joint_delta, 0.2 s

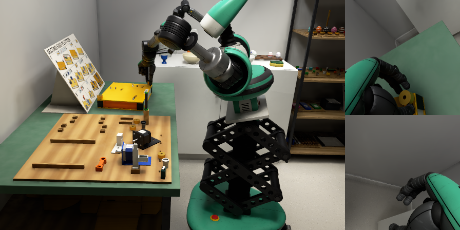R joints 128 89 -76 112 -97 93 -148, 475 -417 1053, 0 0 -100, 98 -20 0, 40, tips 15 19 125, 23 74 126, 6 74 125, -10 40 66, -22 39 60. L joints 151 35 -127 116 124 -33 -5, 466 -2 913, 0 0 -100, -40 92 0, 25, tips 15 -26 125, 24 -66 125, 6 -66 125, -10 -41 62, -22 -40 55. Torso joints 139. Base. Camera 63 1509 1378, 17 -91 -38, -98 -20 3

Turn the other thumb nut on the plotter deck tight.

R499501500500500499500501t500500500i500500500m500500500r499500500l500500500 L676364361563427632857499t500500500i500500500m500500500r500501502l500500502 B500500500
